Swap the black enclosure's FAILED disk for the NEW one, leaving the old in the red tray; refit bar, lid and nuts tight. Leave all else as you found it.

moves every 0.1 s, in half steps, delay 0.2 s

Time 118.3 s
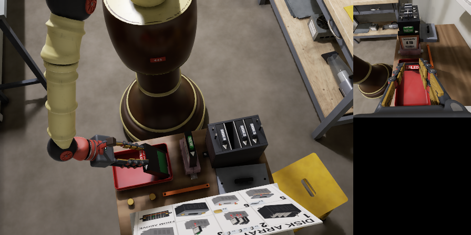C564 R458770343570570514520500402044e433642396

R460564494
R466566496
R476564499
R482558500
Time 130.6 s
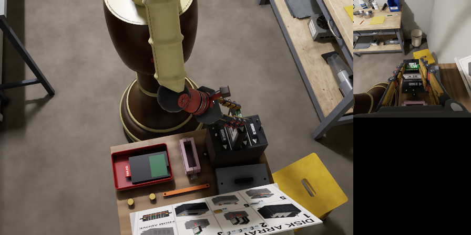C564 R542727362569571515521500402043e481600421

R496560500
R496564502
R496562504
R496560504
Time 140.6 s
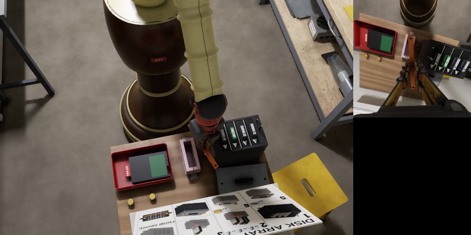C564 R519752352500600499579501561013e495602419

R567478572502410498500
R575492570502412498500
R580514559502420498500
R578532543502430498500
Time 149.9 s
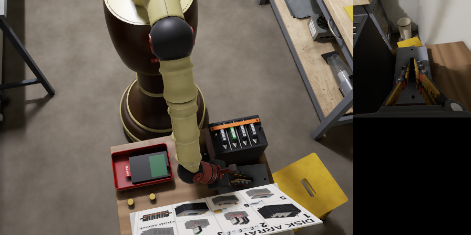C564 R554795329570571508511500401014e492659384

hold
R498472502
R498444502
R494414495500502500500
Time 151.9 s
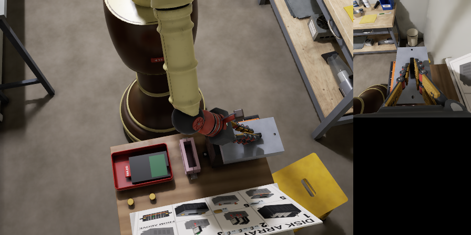C564 R551732353569571512518499402013e487602413

R483484544502496498500
R476524522
R475556503
R482572496500498500500
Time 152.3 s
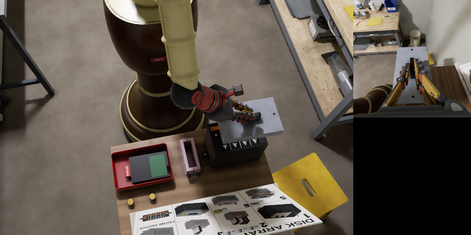C564 R550727364569571513519499402013e486596419

R490568499
R496556504
R497544506
R498534504
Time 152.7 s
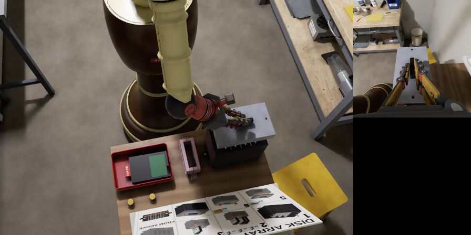C564 R546742363569571515521500402013e486606410

R498528502
R496516500
hold
R498496502
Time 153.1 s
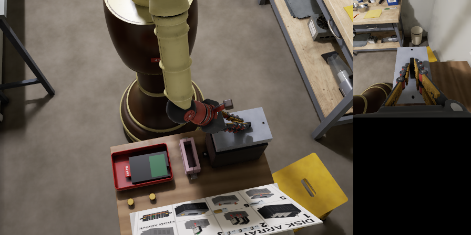C564 R547749364569571515521500402013e487611407

hold
R498496504
hold
hold
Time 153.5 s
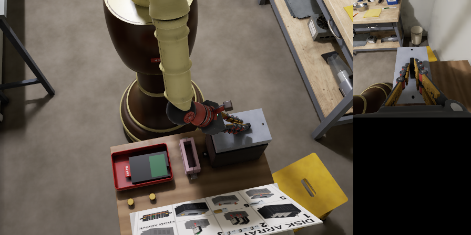C564 R546750364569571514521500402013e487611407

R496496502
hold
hold
hold
R498496502
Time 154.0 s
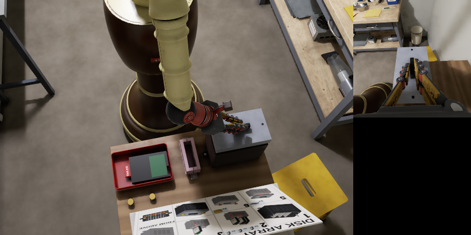C564 R546750364569571514521500402013e486611407

R498498502
R498502502
R498504504
R498506504
R498506502
R496508502
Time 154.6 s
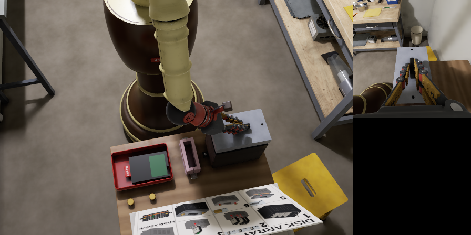C564 R546751364569571514521500402013e487612406

R496508502
R498506502
R498506502
R498506502
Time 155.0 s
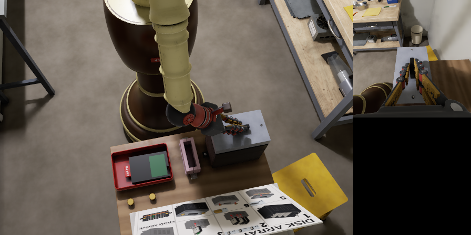C564 R546753364569571514521500402013e487613405

R498508502
R498504502
R498496502
hold
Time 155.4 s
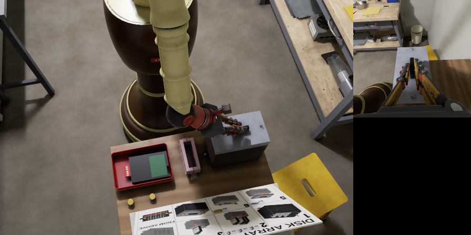C564 R546755364569571514521499402013e487615405

hold
hold
hold
hold
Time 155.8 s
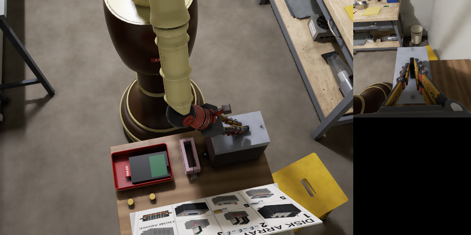C564 R546755363569571514521499402013e487615405

R498496504500500500517
hold
hold
hold
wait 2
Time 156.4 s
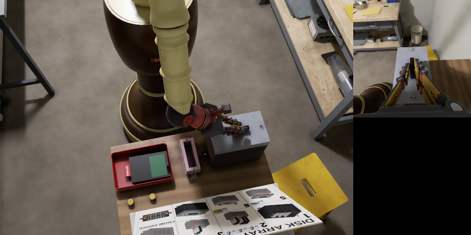C564 R546755364569571514521499402016e487615405

hold
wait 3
R498478502
R494460499500498500510
R483452492496496502500
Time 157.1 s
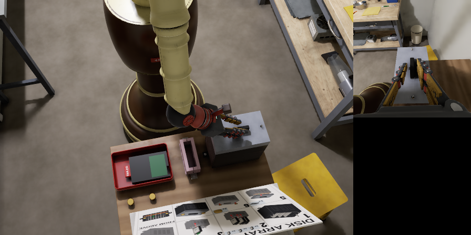C564 R546755364569571514521500402030e487614405

R463464486492490503500
R437472471483484506500
R414480457477476512500
R401490449472472515500
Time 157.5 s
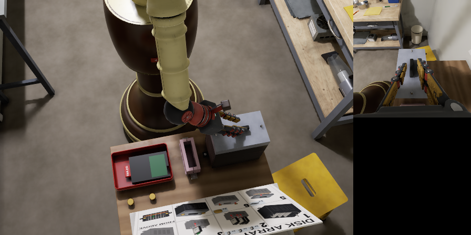C564 R542747362567573514525496403040e483608408

R397504449472468517500
R399520451472466519500
R401530451471464523500
R404540454473462525500
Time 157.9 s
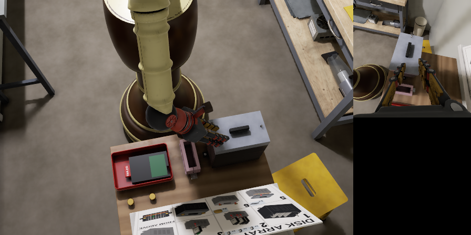C564 R525746353559580512541483410040e477607408

R407546452473460525500
R408552454475460525500
R408554454477458526500
R410556454479458524500
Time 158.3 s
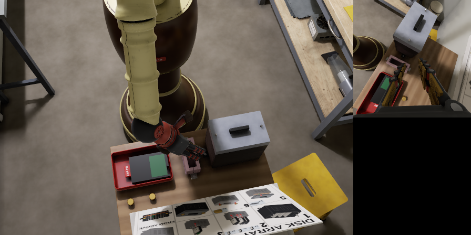C564 R504755341541591509568476431040e472613402

R412560454479456524500
R412560454481456524500
R414560455484456522500
R414562455486456521500
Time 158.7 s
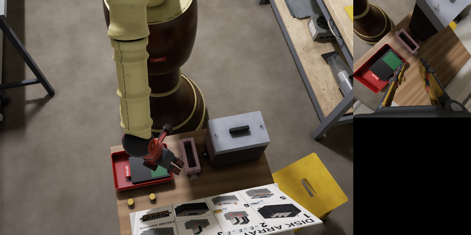C564 R488765333526596506586480454040e470619398

R414564457488456519500
R412564454490458517500
R414562455492460515500
R422556457495466513500
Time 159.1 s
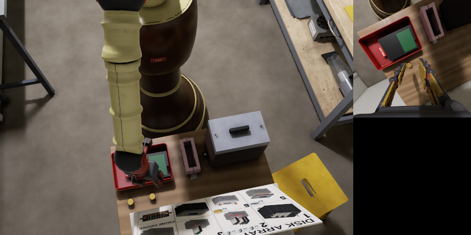C564 R471778323512599503598489483040e465630391

R431550464495472512500
R450538475495480510500
R467526484495488506500
R485510492498494504500
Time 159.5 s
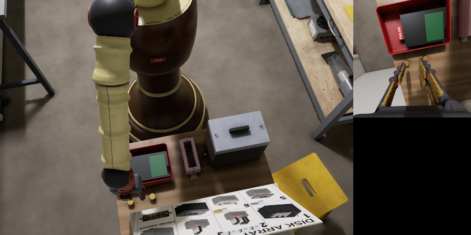C564 R456789314503600502600497507040e460643386

hold
R502498502
hold
hold
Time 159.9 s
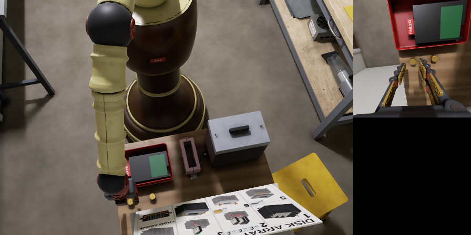C564 R451793312500600500599500513040e458648384

hold
hold
R504496502
R506496503
hold
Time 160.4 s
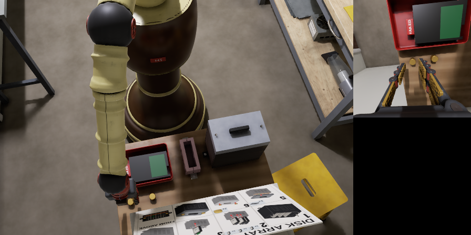C564 R451793312500600500599500513040e458648384

hold
hold
R500512502
R500528500
R500540502
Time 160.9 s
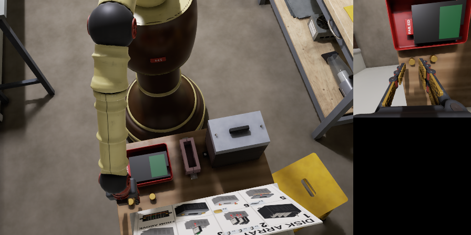C564 R452794312500600500599500513040e459648384

R500538500
R500534502498500500500
R502528504
R502514502
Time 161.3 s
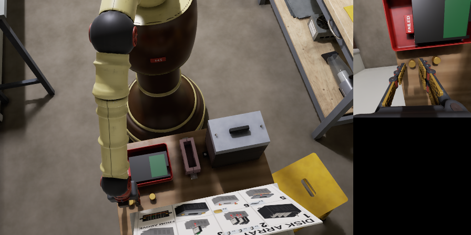C564 R452802311500600501599500513040e458655382

hold
hold
R500496504500500500472
hold
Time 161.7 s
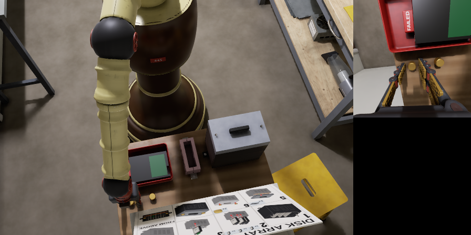C564 R452805311500600500599500513040e458657382

hold
hold
hold
hold
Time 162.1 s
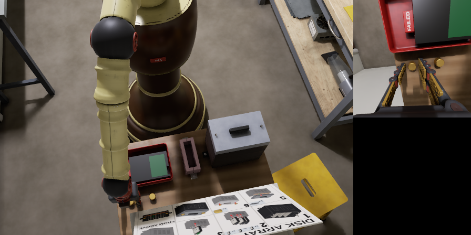C564 R451805312500600500599500513040e458657382

hold
hold
hold
hold
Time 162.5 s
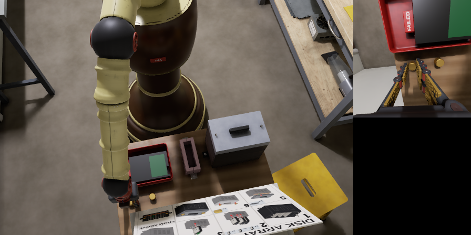C564 R451805312500600500599500513024e458657382

hold
hold
R502472502
R506448503500494500500
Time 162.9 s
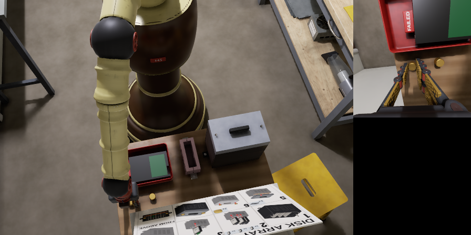C564 R451805312500600500599500513023e458657382

R521422508500478500500
R542414523500458500500
R565410531500442500500
R579412537502432500500
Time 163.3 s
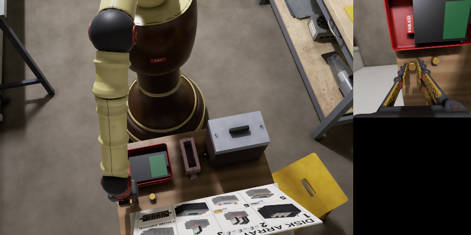C564 R453797312500600500598500519023e459650384

R588418542502424500500
R590420542502418500500
R590424544502412498500
R590426546502408498500
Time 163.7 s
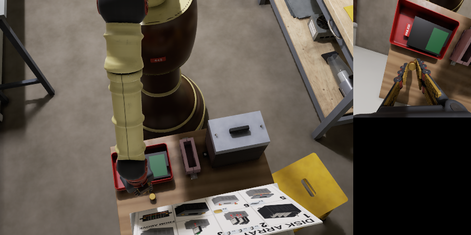C564 R467780319500600499580501559023e468633390

R590430546502406498500
R592432546502406498500
R592436546502406498500
R589438548502404498500
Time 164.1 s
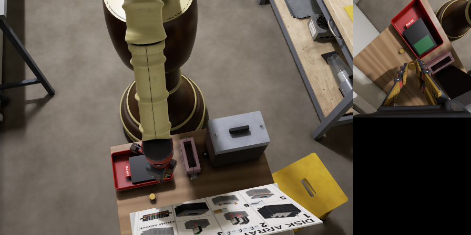C564 R485766328500600499531501595023e478619399

R591442550502404500500
R593446550500406498500
R595452550500406498500
R597456553502406498500
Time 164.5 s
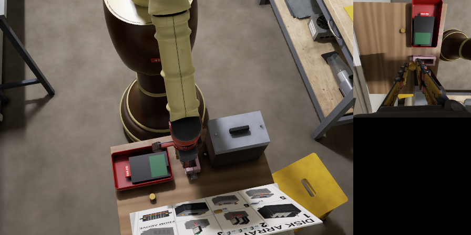C564 R504754337499600500467500594023e487608408

R601464553502406500500
R605472555502410498500
R607482556502414498500
R607490556502418498500
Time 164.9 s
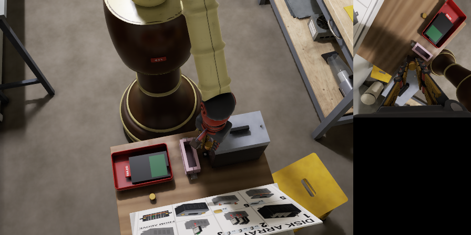C564 R524746347499600499416500555023e497602417

R607500554500422498500
R607504552500426498500
R603510549500434498500
R596514546502444498500
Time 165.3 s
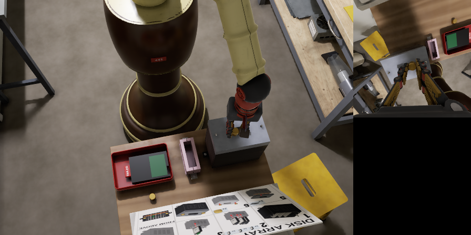C564 R546745358499600500400499500023e508601423

R577518536502458498500
R556518526500472498500
R527522513500486496500
R507524507
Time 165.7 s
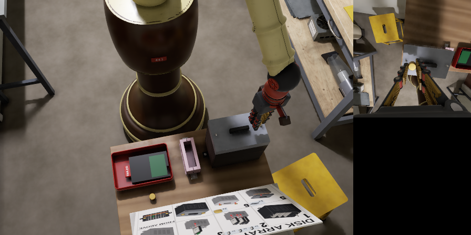C564 R565748367499600500408499461023e519605426

R496518502500500498500
hold
hold
hold
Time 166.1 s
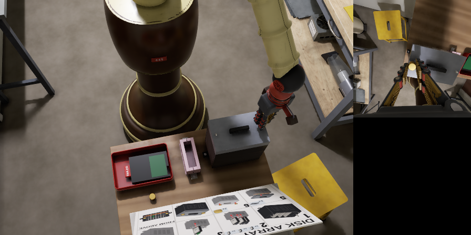C564 R569753369500600500411500455023e521608425

hold
hold
R494496499
hold
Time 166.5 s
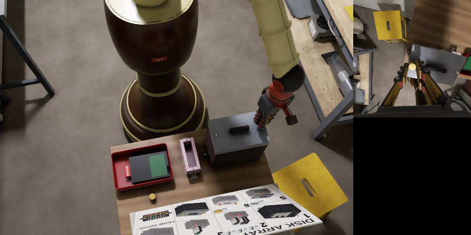C564 R569753369500600500411500455023e522608425

hold
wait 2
R498498502500498500500
R498500502
R498502502500498500500
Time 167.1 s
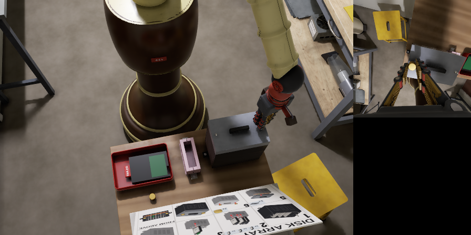C564 R569753369500600500411500455023e521608425

R498506502
R498508502
R498508502
R498508504
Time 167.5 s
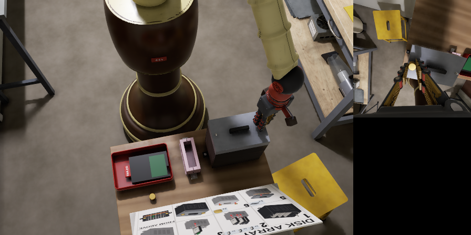C564 R569754369500600500411500454023e522609424

R498506504
R498496502
hold
hold
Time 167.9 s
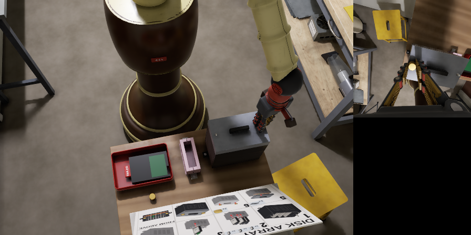C564 R569756368500600500411500454023e522610424

R498496504
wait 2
R498496504500550500504
R498496504498600500500
R498496504498628500500
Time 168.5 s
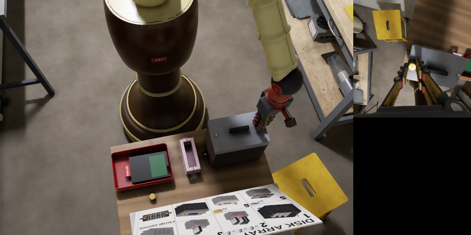C564 R569756368500600500407500463023e522610424

R498496504500630500500
R498496504500630500500
R498496504500632500500
R498496504500632500500
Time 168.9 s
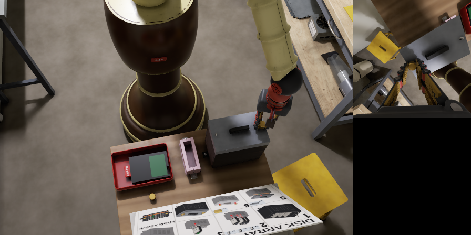C564 R569756368500600500408500538023e522610424

R498496504500632500500
R498496504500630500500
R498496504500630500500
R498496504500632500500
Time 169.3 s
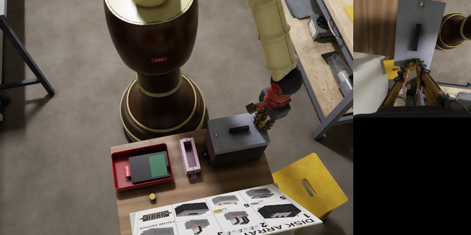C564 R569756368500600500473500596023e522610424

R498498504500632500500
R498498504500632500500
R498498504500632500500
R498498504500632502500
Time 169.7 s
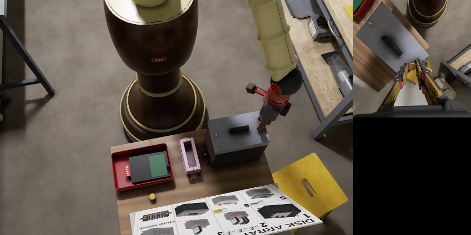C564 R569756368500600500567500574023e522610424

R498498504500630502500
R498498504500630502500
R498498504498632500500
R498498504498632500500
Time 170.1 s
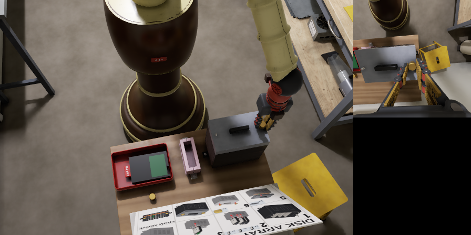C564 R569756368500600500600500494023e522610424

R498498504498632500500
R498498504500630500500
R498498504500630500500
R498498504500632500500
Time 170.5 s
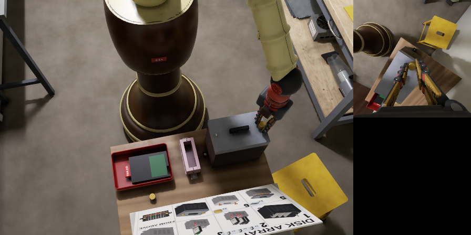C564 R569756368500600500557500418023e522610424

R498498504500632500500
R498498504498630502500
R498498504498622502500
R498498504500580500500
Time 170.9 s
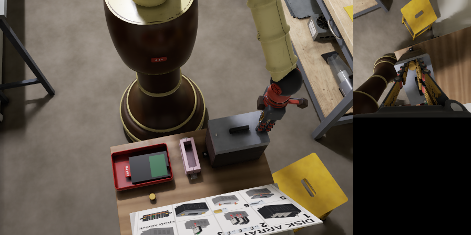C564 R569756368500600500482500402023e522610424

R498498502500534500500
hold
R498498504500502500500
hold
